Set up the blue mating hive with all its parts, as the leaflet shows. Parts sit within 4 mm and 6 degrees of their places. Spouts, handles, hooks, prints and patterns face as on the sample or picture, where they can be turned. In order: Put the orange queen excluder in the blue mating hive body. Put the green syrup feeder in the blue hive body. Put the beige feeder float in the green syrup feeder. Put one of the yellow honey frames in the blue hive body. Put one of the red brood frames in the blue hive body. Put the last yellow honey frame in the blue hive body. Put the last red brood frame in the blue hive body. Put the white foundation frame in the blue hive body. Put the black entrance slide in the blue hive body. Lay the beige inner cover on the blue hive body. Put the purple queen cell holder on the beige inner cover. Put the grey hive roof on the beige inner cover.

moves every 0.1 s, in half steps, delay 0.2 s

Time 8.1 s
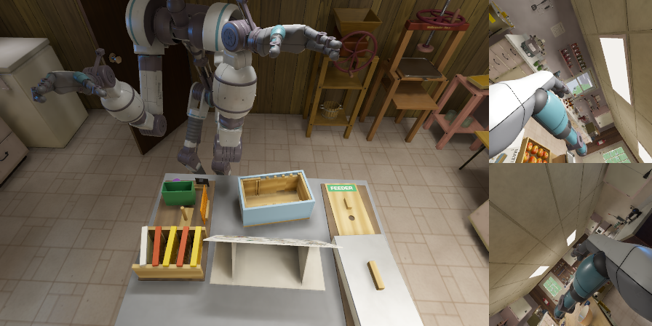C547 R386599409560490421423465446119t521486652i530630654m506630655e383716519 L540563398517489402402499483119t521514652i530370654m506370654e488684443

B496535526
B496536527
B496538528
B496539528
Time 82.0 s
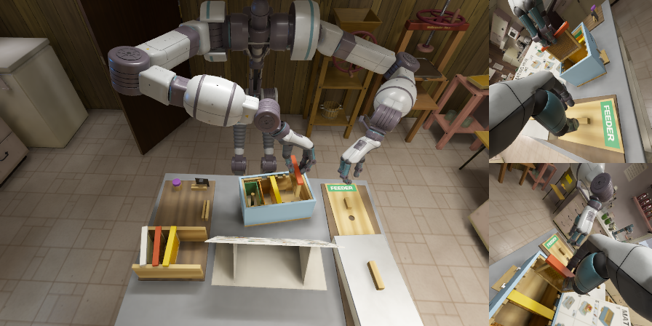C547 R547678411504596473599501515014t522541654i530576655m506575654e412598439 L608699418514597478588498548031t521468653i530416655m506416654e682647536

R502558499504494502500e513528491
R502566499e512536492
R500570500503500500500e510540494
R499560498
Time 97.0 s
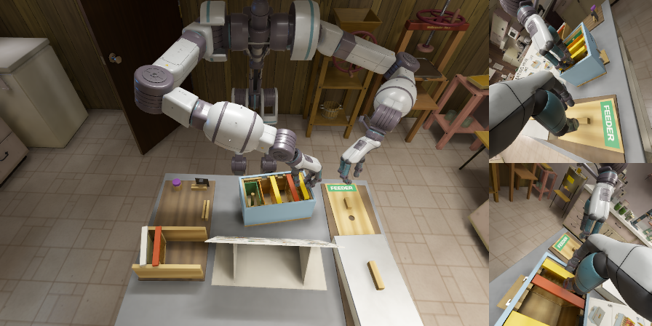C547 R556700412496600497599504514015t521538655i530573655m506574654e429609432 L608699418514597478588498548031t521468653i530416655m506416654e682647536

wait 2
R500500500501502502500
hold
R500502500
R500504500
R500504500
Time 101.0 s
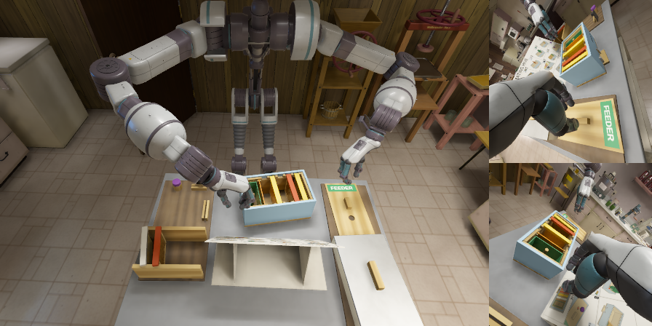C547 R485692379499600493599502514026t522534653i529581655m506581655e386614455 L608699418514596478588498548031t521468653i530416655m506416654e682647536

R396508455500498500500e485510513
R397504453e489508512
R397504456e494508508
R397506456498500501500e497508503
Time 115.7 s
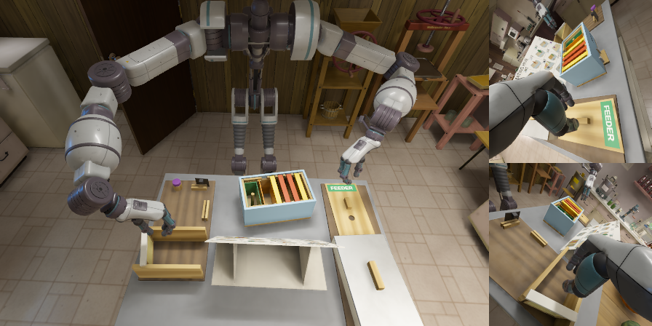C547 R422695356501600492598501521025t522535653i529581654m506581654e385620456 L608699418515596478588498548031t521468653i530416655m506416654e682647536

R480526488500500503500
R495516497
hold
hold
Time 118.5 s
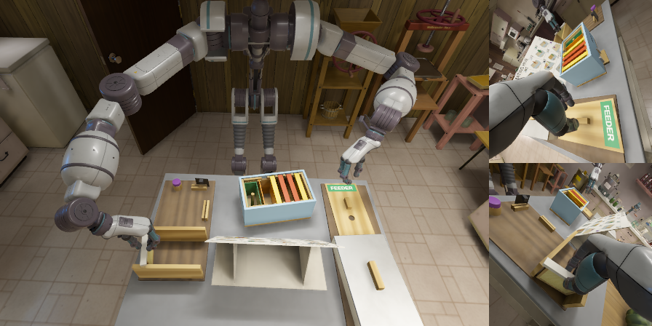C547 R413708352501600492598501521014t522540654i530575656m505575655e390627453 L608699418514597478588498548031t521468653i530416655m506416654e682647536

R500474500
R499446498e488468505
R500424500e485456504
R500402500e484450509
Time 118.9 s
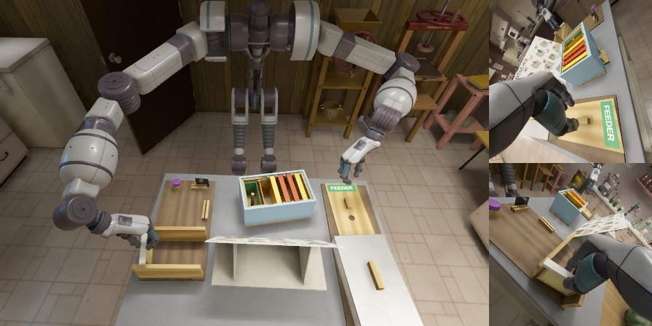C547 R413705352501600492598501521014t522540654i531575656m505575655e390626453 L608699418514597478588498548031t521468653i530416655m506416654e682647536

R504396505e481452511
R519400510e476452518
R541416520502502499500
R570446533
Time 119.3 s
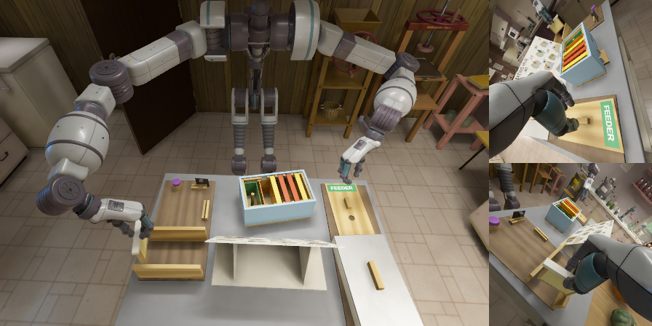C547 R414684352500600491598501521014t522540654i531575656m505575655e386616455 L608699418514597478588498548031t521468653i530416655m506416654e682647536

R589476543e471484527
R598494548e474490528
R600496549502502499500e480492520
R600498549e486494514
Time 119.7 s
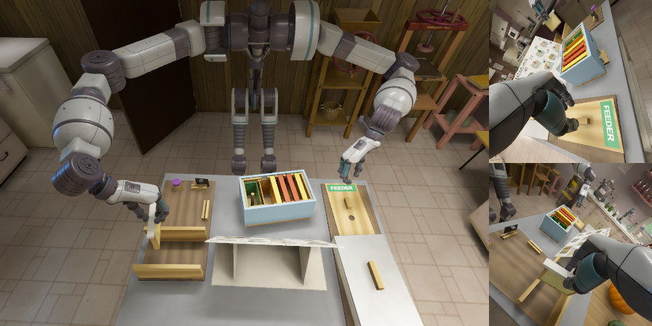C547 R432675362500600492598502520014t522540654i531575656m505575655e378609462 L608699418514597478588498548031t521468653i530416655m506416654e682647536

R600496547500502497500e491494511
R601496548e494496508
R601496548500502497500e498496501
R601496548e503494497
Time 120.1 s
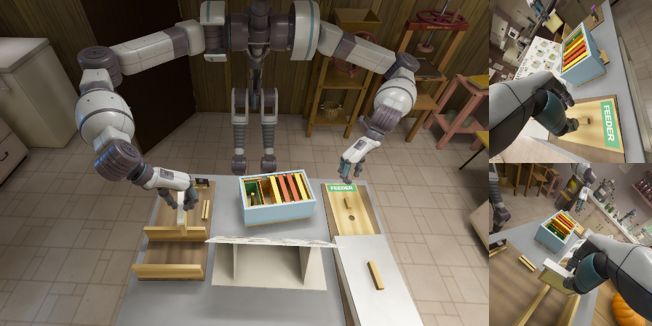C547 R450674371500600492598502519014t522540654i531575656m505575655e376607464 L608699418514597478588498548031t521468653i530416655m506416654e682647536

R601498548500502497500e506492495
R601496548e512492487
R600496549e515492484
R600498549e519492482
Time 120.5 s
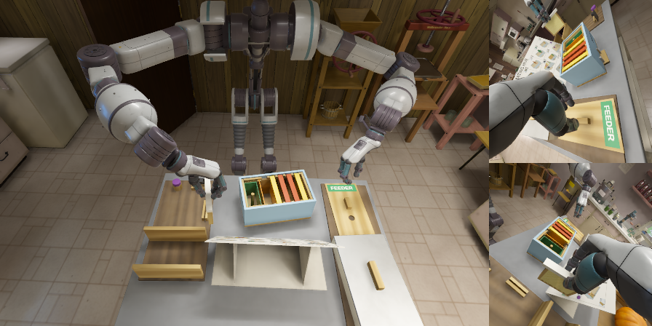C547 R472673382500600492599501517014t522540654i531575656m505575655e377606463 L608699418514596478588498548031t521468653i530416655m506416654e682647536

R598494548499502498500e523488478
R600498549e528488474
R600496549500502497500e532486473
R601494548e535486470
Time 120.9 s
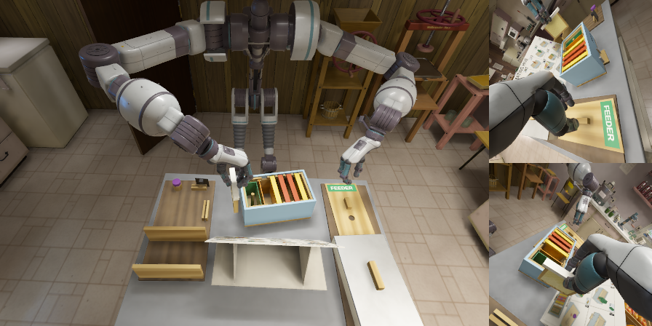C547 R495672394500600491599502516014t522540654i531575656m505575655e383603458 L608699418515597478588498548031t521468653i530416655m506416654e682647536

R597498546e544484465
R587512544500502500500
R574516534
R545526522
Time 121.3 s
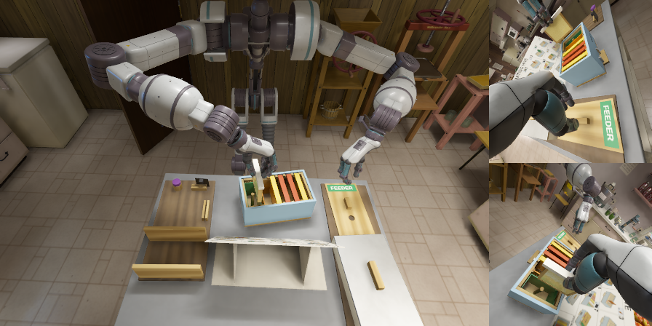C547 R513672403500600491599501515014t522540654i531575656m505575655e389600453 L608699418515597478588498548031t521468653i530416655m506416654e682647536

R518524509500500497500
R501516502
R498510501
hold
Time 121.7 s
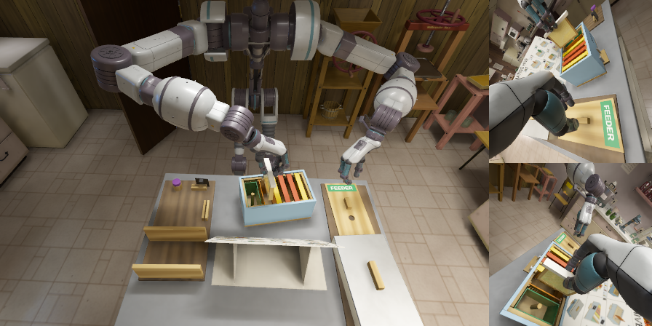C547 R522677407501600491599501514014t522540654i531575656m505575655e395601448 L608699418514597478588498548031t521468653i530416655m506416654e682647536

hold
hold
hold
hold
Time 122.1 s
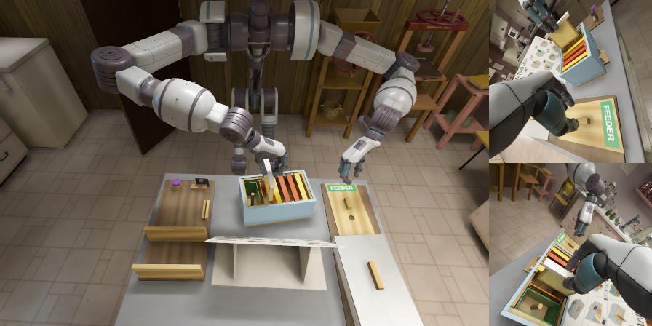C547 R522678407501600491599500514014t522540654i531575656m505575655e395601448 L608699418514597478588498548031t521468653i530416655m506416654e682647536

R499504498504498499500
R500512497509496498500e506514495
R500540497509496498500e509526492
R500564497507496499500e511538491
R500582500507498499500e512548490
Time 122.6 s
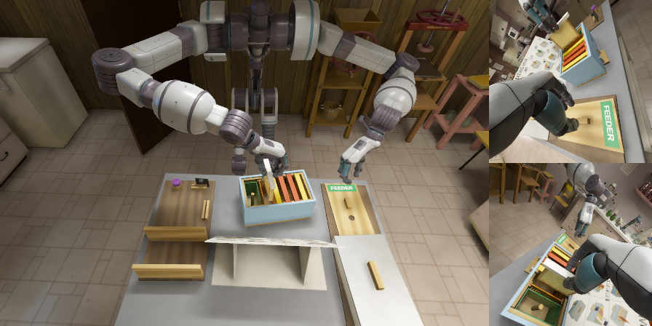C547 R522680407502600495599499516014t522540654i531575656m505575655e396604447 L608699418515596478588498548031t521468653i530416655m506416654e682647536

R502580499506500500500e512544492
R500562500e509534495
R500536500e504518499
R498520501
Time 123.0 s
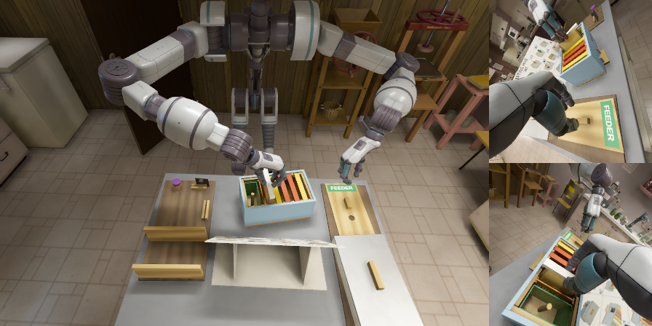C547 R522696407502600500598498517014t522540654i531575656m505575655e399613446 L608699418515597478588498548031t521468653i530416655m506416654e682646536

R500508500
hold
hold
hold
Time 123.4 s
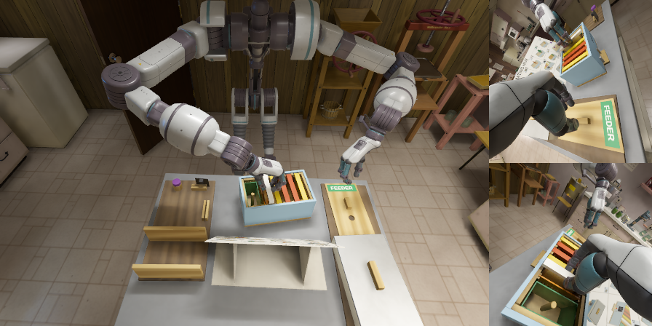C547 R522700407502600500598498517014t522540654i531575656m505575655e399615446 L608699418514596478588498548031t521468653i530416655m506416654e682647536

hold
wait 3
R500500500503500500500
R500502500
hold
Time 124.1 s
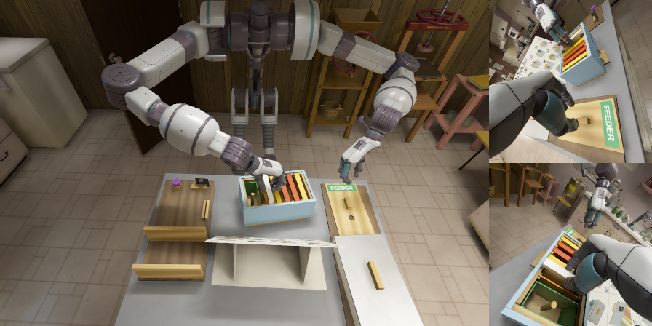C547 R522700407502600500598498517014t522540654i531575656m505575655e399615446 L608699418514597478588498548031t521468653i530416655m506416654e682647536

hold
R500502500
R500506500
hold
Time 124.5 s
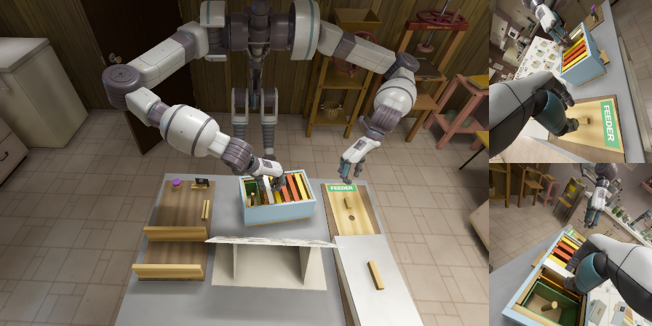C547 R522700407502600501598498517014t522540654i531575656m505575655e399615446 L608699418514597478588498548031t521468653i530416655m506416654e682647536

R500502497
R499504498
R500506500497500500500
R500504503
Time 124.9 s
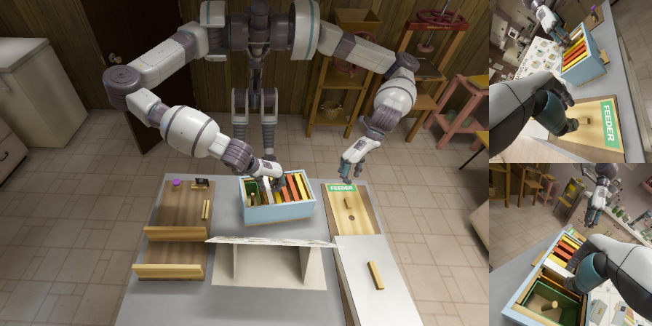C547 R522701407502600501598498517014t522540654i531575656m505575655e399616446 L608699418514597478588498548031t521468653i530416655m506416654e682647536

R500502503497500500500
hold
hold
hold
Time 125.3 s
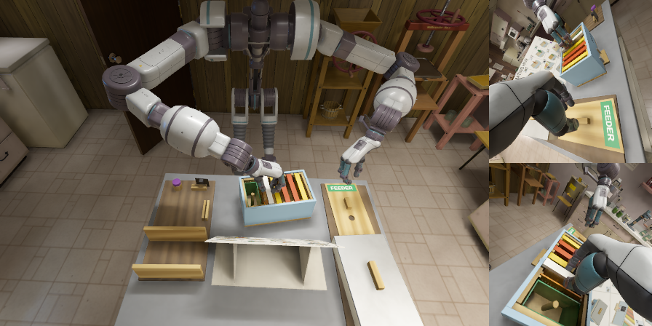C547 R522702407502600499598498517014t522540654i531575656m505575655e399616446 L608699418514597478588498548031t521468653i530416655m506416654e682647536

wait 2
Rt499502499i500496499m501500500
Rt500499500i500499500m500499500
Ri500501500m499500500
Rm499500500
R500490500t500501500i500502500m500501500
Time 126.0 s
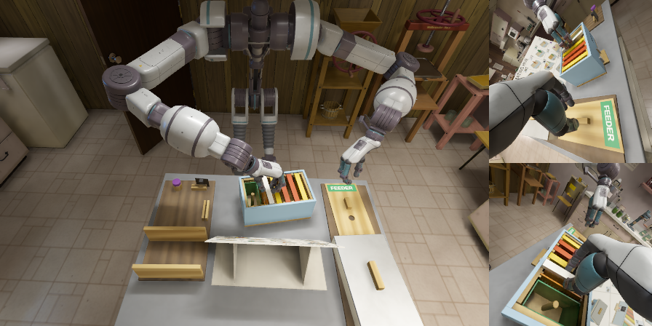C547 R522702407502600499598498517017t522538654i531576656m505576655e399616446 L608699418514597478588498548031t521468653i530416655m506416654e682647536

R498474501500502500500t500499500m500502500
R494452502498508501500t500496499i500505499m500505499e487462506
R490442506498514501500t500495499i499507499m501507499e481448511
R481454508497524503500t500497499i499504499m501505500
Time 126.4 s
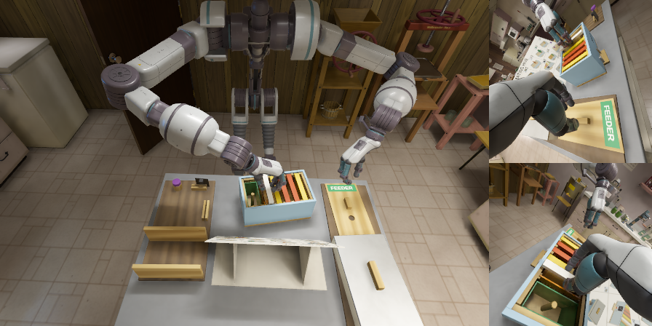C547 R522699407502600499599498516020t522538654i531578656m505577655e398615446 L608699418514597478588498548031t521468653i530416655m506416654e682647536

R475474511495534504500m501501500
R471490512495538504500t500501500i500499499m500498500
R473498512495538504500i500499499
R472504510495538504500
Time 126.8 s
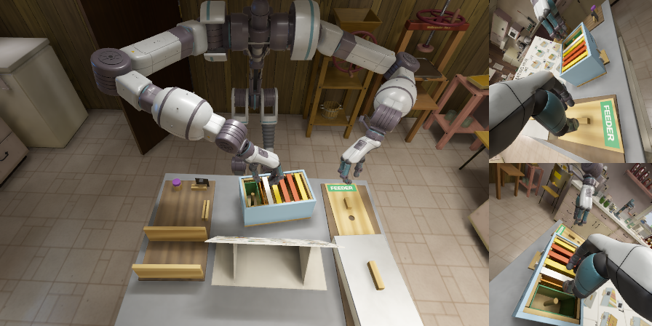C547 R517691409499600496600501496028t522534653i530582655m506582654e393604450 L608699418514597478588498548031t521468653i530416655m506416654e682647536

R473506512495538504500i500499500
R473506512495538504500
R475506511494538505500
R475508511494538505500
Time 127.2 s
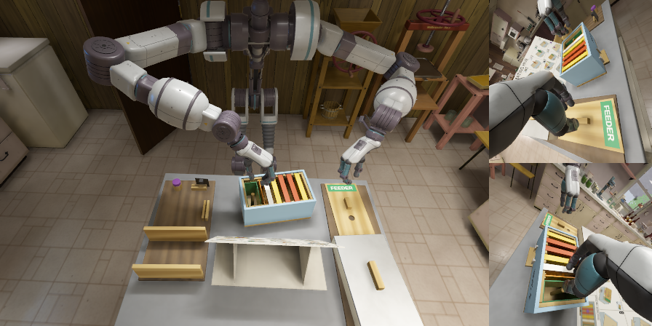C547 R510691411494600493593503464026t522535654i530581654m506581654e387597455 L608699418514597478588498548031t521468653i530416655m506416654e682647536

R475506511494538505500e483520511
R477506509495538504500e488520508
R477506509495540504500e491518505
R477508509494540505500
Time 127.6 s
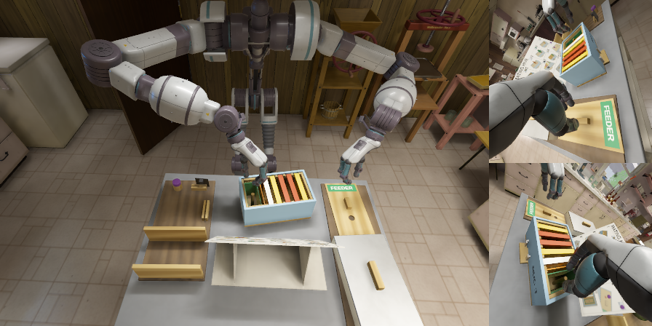C547 R505692413489599491580503440026t522535654i530581654m506581654e383601458 L608699418514597478588498548031t521468653i530416655m506416654e682647536

R477506509494538505500
R475508511494538505500
R474508509494538505500
R475508511495538507500e512510487
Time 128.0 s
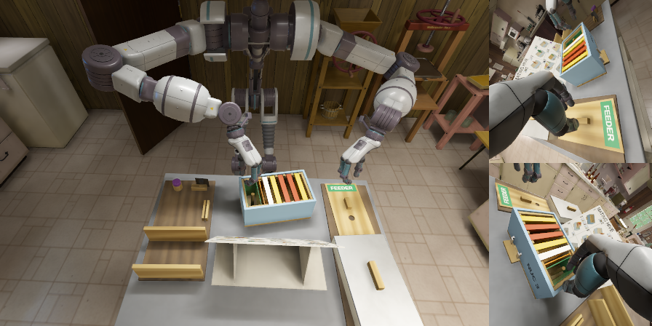C547 R500694415484598491562503421026t522535654i530581654m506581654e383605458 L608699418514597478588498548031t521468653i530416655m506416654e682647536

R475508511497538505500e518508484
R475508511497538505500e518510484
R474508509495538507500
R474508509496540508500
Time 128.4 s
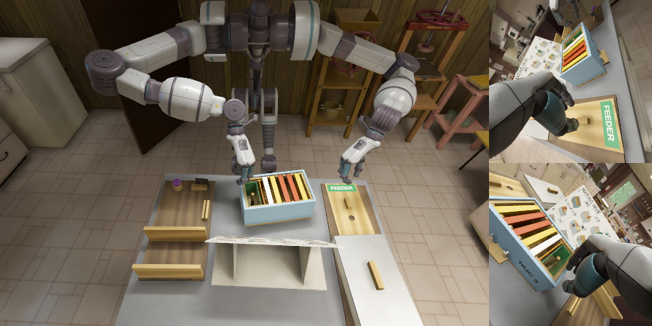C547 R493695417479597493534500406026t522535654i530581654m506581654e385609456 L608699418514597478588498548031t521468653i530416655m506416654e682647536

R472510510498540507500
R471510509501538507500e521510482
R471508509501538507500e521508482
R472508510504538507500e523510483
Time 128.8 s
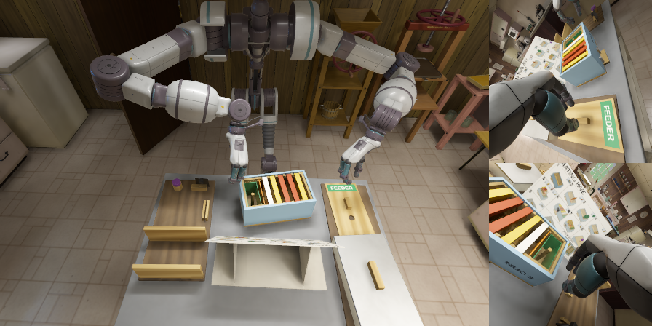C547 R488696419474597496508499400026t522535654i530581654m506581654e388612453 L608699418514597478588498548031t521468653i530416655m506416654e682647536

R472510510504540507500e521514485
R472508508505540506500e520514486
R472510508506538508500e517508486
R472508508508538506500e523486483
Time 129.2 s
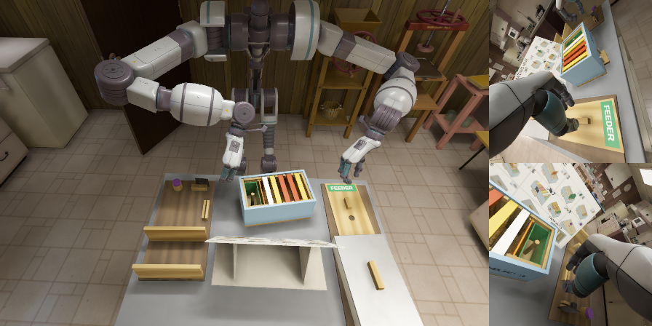C547 R481698421471595507476500403026t522535654i530581654m506581654e392615450 L608699418515597478588498548031t521468653i530416655m506416654e682647536

R475506508508538506500e527462480
R474508506506538508500e533452477
R474508506506538508500e532446478
R474506506507538505500e530444483
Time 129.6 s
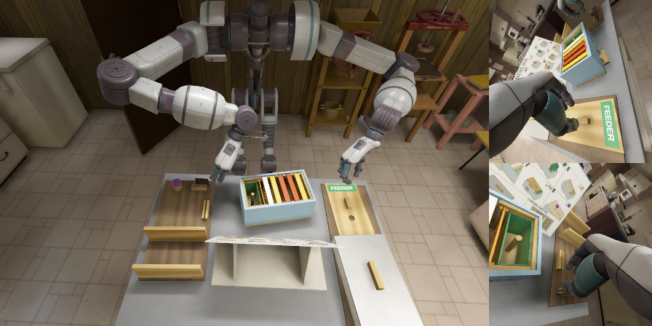C547 R475699423471594518453502412026t522535654i530581654m506581654e395612448 L608699418515596478588498548031t521468653i530416655m506416654e682647536

R472506508507540505500e530444485
R472504508508540506500e527456488
R474504506508538506500e513482494
R474508506507538505500e496506501
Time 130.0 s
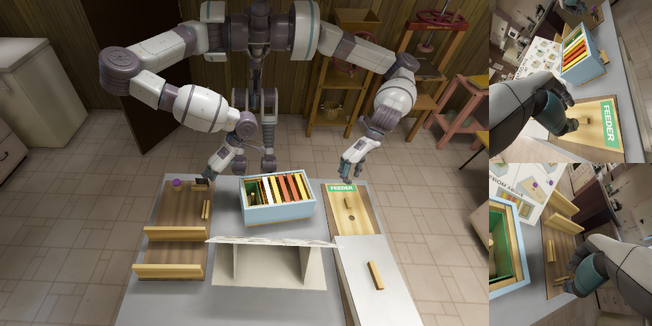C547 R470701425474592529430502429026t522535654i530581654m506581654e401601445 L608699418515596478588498548031t521468653i530416655m506416654e682647536

R472508508507538505500e500496500
R471506506507538505500e504480499
R471504506507538505500e497488503
R472508508507540505500e491508505
